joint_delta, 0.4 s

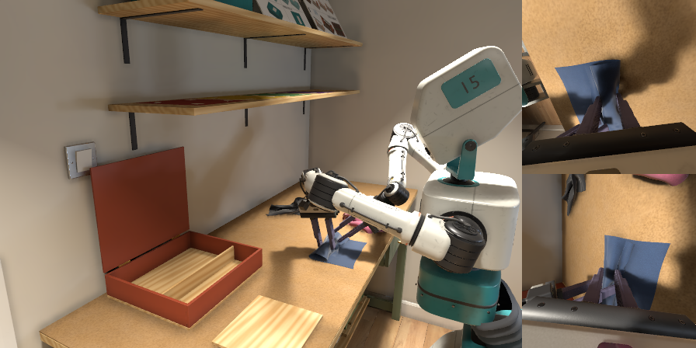R joints 123 31 -123 144 49 -75 31, 432 -113 48, 72 5 -69, -69 -1 -72, 26. L joints 106 2 -107 69 124 -78 -28, 457 -64 22, -17 -16 -97, 98 1 -18, 35. Torso joints 212. Base. Camera 30 1109 596, 49 -83 -25, -86 -51 -1

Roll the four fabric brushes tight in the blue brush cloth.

L500500500500500500500499 B500500500
